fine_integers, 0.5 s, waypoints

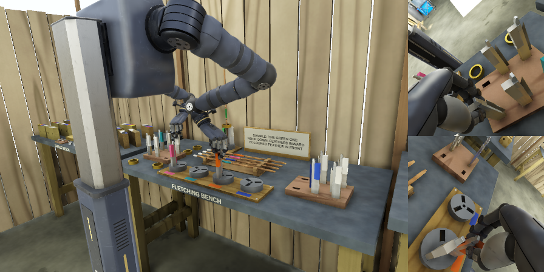R 329 -98 892, -2 0 -100, 5 -100 0, 6, tips 15 36 124, 24 56 125, 6 57 125, -10 43 56, -22 42 51. L 484 333 883, 0 1 -100, 100 7 0, 6, tips 15 -37 124, 23 -58 125, 5 -57 125, -10 -40 60, -21 -40 54. Base. Camera -421 -744 1221, 70 67 -24, 68 -73 -6
32940,-9800,89239,-31369,-848,302,576,1545,3560,12406,2449,5609,12500,641,5663,12509,-1012,4344,5571,-2202,4182,5102,48368,33312,88315,-21440,-22934,-88,586,1520,-3701,12397,2326,-5834,12522,492,-5740,12502,-977,-4022,6008,-2073,-3979,5426,0,0,0

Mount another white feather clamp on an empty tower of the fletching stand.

32991,-9799,89060,-31367,-847,258,0,1744,4860,12006,2248,5009,12300,540,5061,12206,-1043,4287,5575,-2163,4186,5118,48371,33302,88614,-21442,-22942,-96,0,1800,-6137,11300,2183,-4691,12068,494,-4467,11896,-977,-4122,5708,-2117,-4079,5150,3,0,0
